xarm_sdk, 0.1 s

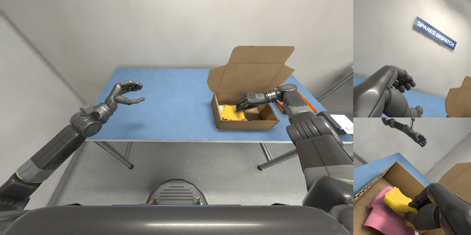R 530 -365 851, 11 42 -90, 2 90 43, 0, tips 18 40 125, 22 53 126, 3 45 124, -12 47 122, -28 49 109. L 462 152 1043, 34 -90 -27, -88 -20 -44, 43, tips 15 -18 124, 21 -76 125, 4 -76 125, -13 -77 122, -28 -79 110. Base. Head 0 52. Camera 85 -1 1379, 59 0 -81, 0 -100 0
right.set_servo_cartesian([530.3, -365.2, 850.7, 154.5, 5.1, 176.2])
right.set_gripper_position(0)
right.move_thumb(18.4, 39.8, 124.6)
right.move_index(22.1, 52.9, 126.4)
right.move_middle(3.4, 45.0, 124.4)
right.move_ring(-12.3, 47.1, 121.7)
right.move_little(-27.6, 49.4, 109.5)
left.set_servo_cartesian([461.5, 151.6, 1042.8, -121.4, -59.1, -131.4])
left.set_gripper_position(384)
left.move_thumb(15.0, -17.5, 124.1)
left.move_index(21.1, -75.9, 125.1)
left.move_middle(4.1, -76.0, 125.5)
left.move_ring(-12.8, -77.2, 121.8)
left.move_little(-27.6, -79.1, 109.6)
base.move(0.0, 0.0, 0.0)
head.move(0.0, 51.6)

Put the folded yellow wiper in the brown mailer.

right.set_servo_cartesian([529.1, -371.4, 847.9, 154.5, 5.0, 176.3])
right.move_thumb(22.0, 81.9, 99.6)
right.move_index(18.1, 25.8, 112.6)
right.move_middle(5.7, 35.0, 118.2)
right.move_ring(-12.0, 47.9, 121.5)
right.move_little(-27.7, 50.1, 109.1)
left.set_servo_cartesian([461.5, 151.6, 1042.7, -121.4, -59.1, -131.4])
left.set_gripper_position(387)
left.move_thumb(15.1, -17.3, 124.2)
left.move_middle(4.2, -76.1, 125.5)
left.move_ring(-12.0, -77.1, 121.1)
left.move_little(-27.6, -79.3, 109.5)
base.move(0.0, 0.1, 0.0)
